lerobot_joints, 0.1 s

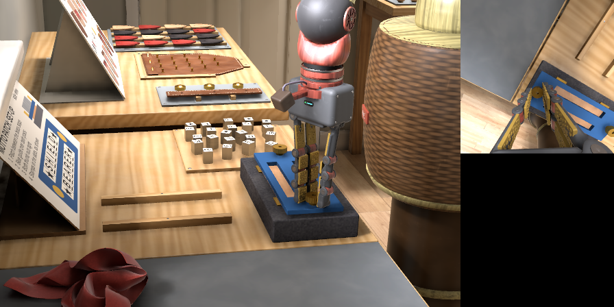R joints -54 27 37 87 0 30 -167, 365 453 67, 0 -1 -100, 66 -75 0, 24. Torso joints 261. Camera 527 1555 555, -2 -93 -36, -100 2 1
{"j1.pos": -53.6, "j2.pos": 26.6, "j3.pos": 36.7, "j4.pos": 87.1, "j5.pos": -0.4, "j6.pos": 29.6, "j7.pos": -167.4, "grip.pos": 18, "t1.pos": 260.5}

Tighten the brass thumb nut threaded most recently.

{"j1.pos": -53.6, "j2.pos": 26.6, "j3.pos": 36.7, "j4.pos": 87.1, "j5.pos": -0.4, "j6.pos": 29.6, "j7.pos": -166.5, "grip.pos": 15, "t1.pos": 260.5}
